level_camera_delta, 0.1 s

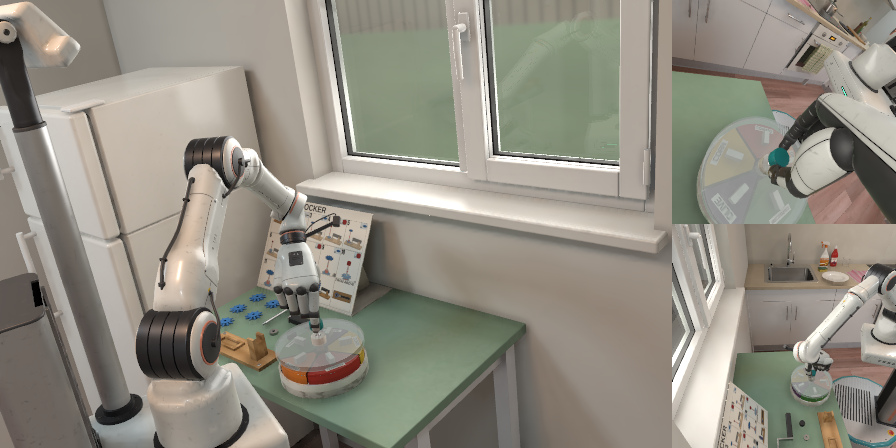R -172 808 1462, 1 100 0, 4 0 -100, 13, tips 22 44 176, 22 92 177, 10 64 89, -14 60 80, -31 59 73. Base. Camera 957, -5 36 93, 99 15 0

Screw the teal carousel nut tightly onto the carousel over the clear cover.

R500505500500500500487t501514496i502487497m500500500r500500500l501500500 B500500500
